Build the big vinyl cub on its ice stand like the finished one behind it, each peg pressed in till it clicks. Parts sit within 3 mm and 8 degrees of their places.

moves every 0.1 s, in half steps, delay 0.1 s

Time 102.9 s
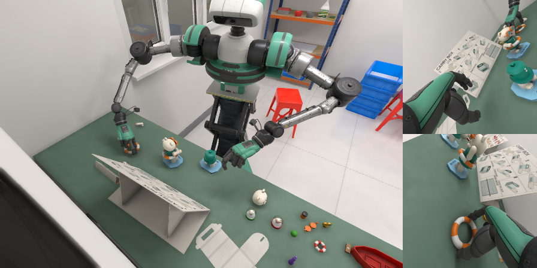C544 R395694437489599491556499417084t515498625i523595627m507598625r490541566l479540559e415598520 L526665376471593477589535528060t515491624i524416625m506416625r490460566l479461560e638608420

Rt500499500m500495500
Rm500495500
Rm500495500
Rm500495500
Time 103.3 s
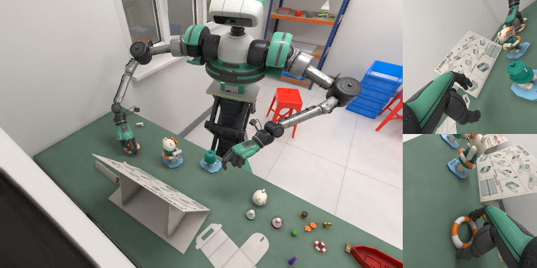C544 R395694437489599491556499417085t515497625i523602626m506593625r490541566l479540559e415598520 L526665376471593477589535528060t515491624i524416625m506416625r490460566l479461560e638608420

Rm500495500
Rt500503501i500501500m500499500
Rt500511502i500497501m500497500r500500498l500500499
Rt501518501i500494501m500494499r500500497l500500497
Rt501518501i500493502m500492499
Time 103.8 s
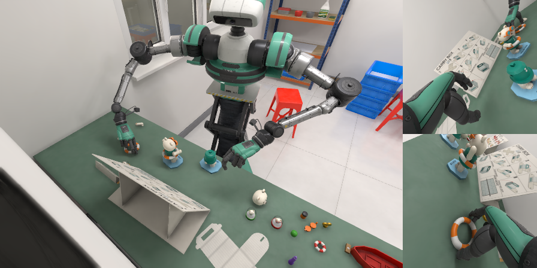C544 R395694437489599491556499417083t515498625i523602626m506591625r490541566l479540559e415598520 L526665376471593477589535528060t515491624i524416625m506416625r490460566l479461560e638608420

Rt500509500i500498500m500492499r500500497
Rt499501500i500503500m500493500r500500497l500501498
hold
Rm500495500r500501498
